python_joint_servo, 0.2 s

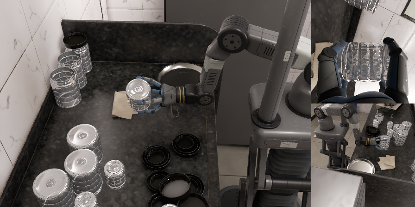R joints -77 70 101 -20 -81 27, 72 564 138, -11 99 -1, 41 6 91, 111, tips 0 -58 124, 66 0 124, 0 66 125, -59 0 124. Torso joints 332. Camera -844 416 990, 72 7 -69, 8 -100 -2
arm.servo_j([-1.344, 1.227, 1.765, -0.342, -1.422, 0.480])
arm.gripper.move(0.111)
arm.move_thumb(0.000, -0.058, 0.124)
arm.move_index(0.066, 0.000, 0.124)
arm.move_middle(0.000, 0.066, 0.125)
arm.move_ring(-0.059, 0.000, 0.124)
torso.move(0.332)

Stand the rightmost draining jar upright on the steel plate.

arm.servo_j([-1.282, 1.202, 1.854, -0.318, -1.485, 0.051])
arm.gripper.move(0.096)
arm.move_thumb(0.000, -0.036, 0.124)
arm.move_index(0.026, -0.001, 0.125)
arm.move_middle(0.000, 0.028, 0.126)
arm.move_ring(-0.022, -0.001, 0.121)
